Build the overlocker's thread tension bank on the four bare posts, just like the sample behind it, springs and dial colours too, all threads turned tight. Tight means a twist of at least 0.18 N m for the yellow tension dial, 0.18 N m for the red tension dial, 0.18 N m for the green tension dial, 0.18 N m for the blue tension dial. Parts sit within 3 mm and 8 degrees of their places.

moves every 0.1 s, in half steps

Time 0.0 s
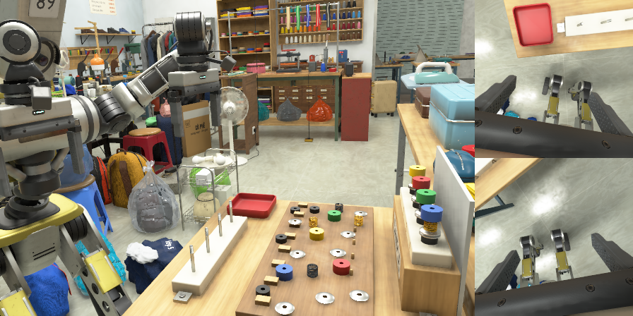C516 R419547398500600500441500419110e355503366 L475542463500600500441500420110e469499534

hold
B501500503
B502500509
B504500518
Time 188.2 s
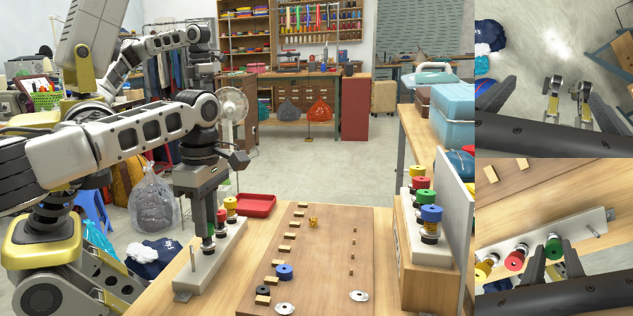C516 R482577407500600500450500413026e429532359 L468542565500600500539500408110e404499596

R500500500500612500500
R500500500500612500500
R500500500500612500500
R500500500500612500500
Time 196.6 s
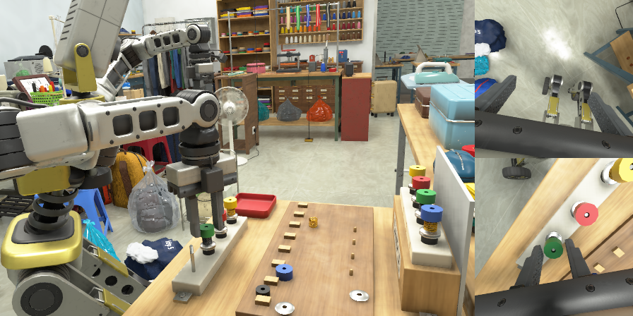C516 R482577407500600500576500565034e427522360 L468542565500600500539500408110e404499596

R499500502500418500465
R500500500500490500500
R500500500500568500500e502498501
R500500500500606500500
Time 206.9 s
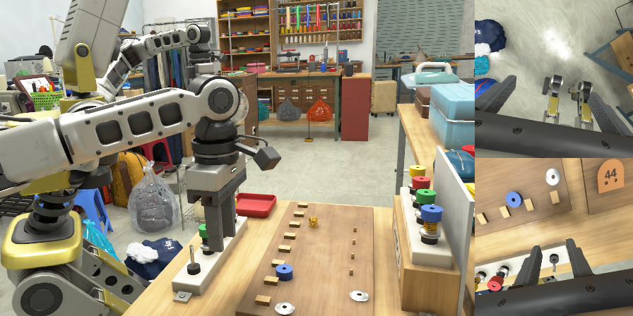C516 R493570382500600500465500406038e424528359 L468542565500600500539500408110e404499596

R586506445500510500500
R585514446498508499500
R573534454498508499500
R555550466498506499500
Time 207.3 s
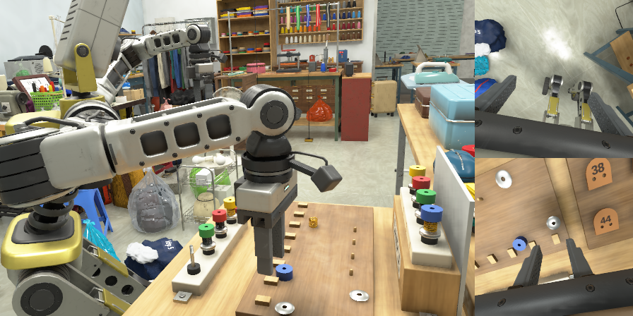C516 R510575372500600501459500409038e438529360 L468542565500600500539500408110e404499596

R531548479498504499500
R513538490
R503524497
R500514500
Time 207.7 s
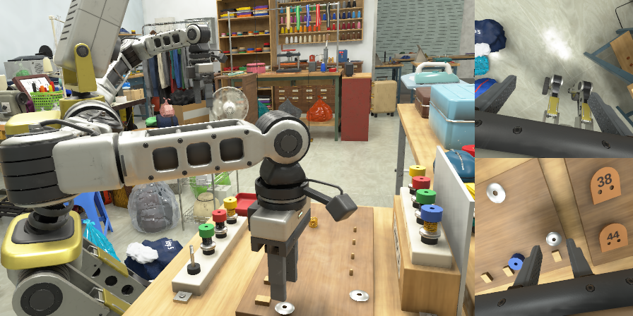C516 R513582370500600500458500409038e441530360 L468542565500600500539500408110e404499596

hold
hold
hold
R500516500
R498532499
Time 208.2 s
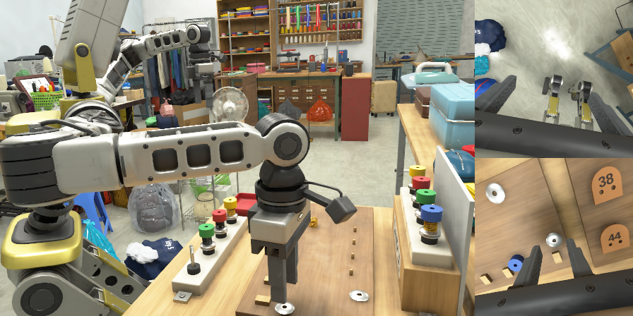C516 R513583370500600500458500409038e441530360 L468542565500600500539500408110e404499596

R498534499e498508499
R500526500
R502516501
R500510500
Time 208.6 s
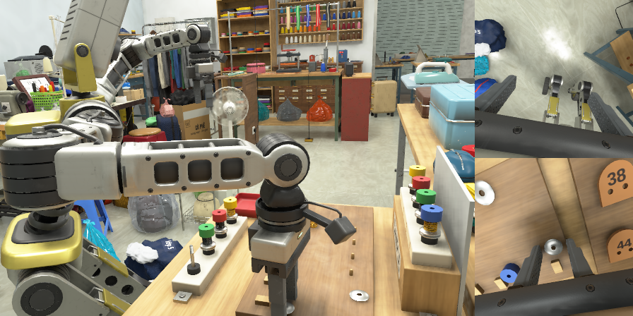C516 R513589370500600500458500409038e441531360 L468542565500600500539500408110e404499596

hold
hold
R500500500500500500462
hold
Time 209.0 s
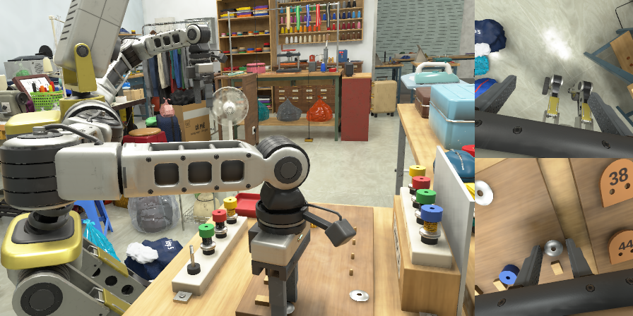C516 R513590370500600500458500409027e441531360 L468542565500600500539500408110e404499596

hold
hold
R500496500
R499478502
R497456503
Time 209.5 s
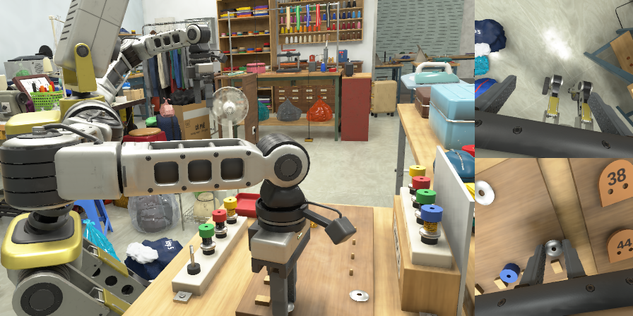C516 R512589370500600500458500409026e441531360 L468542565500600500539500408110e404499596

R483432511500498500500
R465418523500494500500
R439432538500492500500
R419458549500490503500e439496495
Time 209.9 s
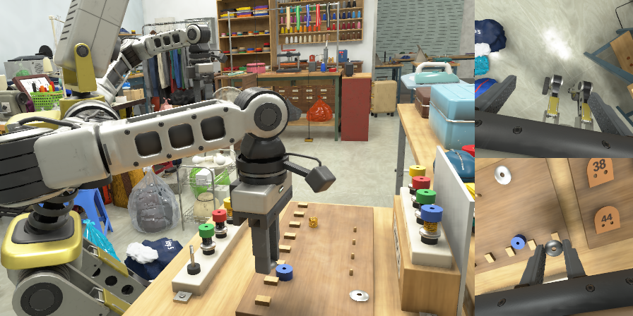C516 R505573375501600500462500408026e435529359 L468542565500600500539500408110e404499596

R408480556500490503500
R408496559502490501500
R414504555502492501500
R425506549502494501500
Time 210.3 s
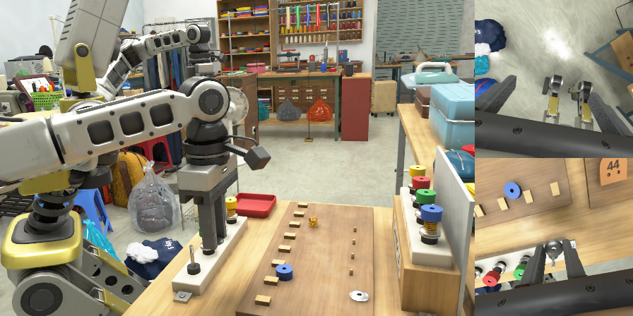C516 R486570387501600499468499405026e420528360 L468542565500600500539500408110e404499596

R446510536502496501500
R468514523
R485514511
R495510503
